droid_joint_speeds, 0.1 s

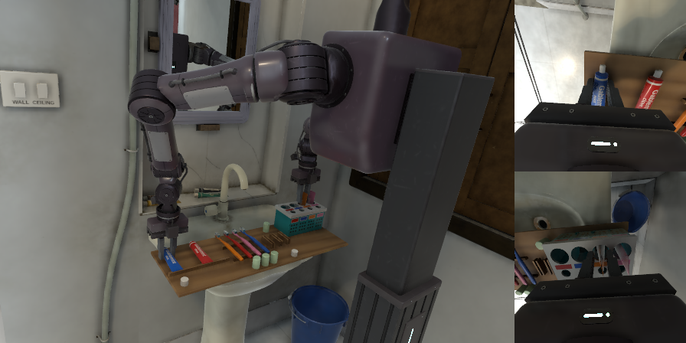R joints 75 45 -107 94 -64 -12 -41, 439 -221 122, -2 -1 -100, -3 -100 1, 22. L joints 71 47 -121 78 -43 -5 -59, 437 326 26, 0 0 -100, -3 -100 0, 24. Torso joints 831. Base. Camera -432 693 623, 75 -58 -31, -58 -81 11

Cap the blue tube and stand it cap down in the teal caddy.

[0.36, 0.05, -0.21, 0.24, -0.06, 0.15, 0.20, 0.80, 0.20, 0.20, 0.02, 0.33, -0.17, -0.08, 0.05, 0.80, -0.026, 0.000, 0.000, 0.00]
